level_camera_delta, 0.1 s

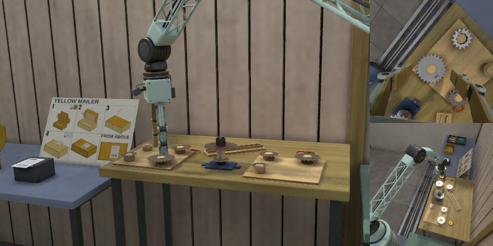R -101 389 1441, 1 100 0, -21 0 98, 114. Base. Camera 463, -1 21 98, 100 4 0

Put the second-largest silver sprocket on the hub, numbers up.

R500505499501500501500 B500500500
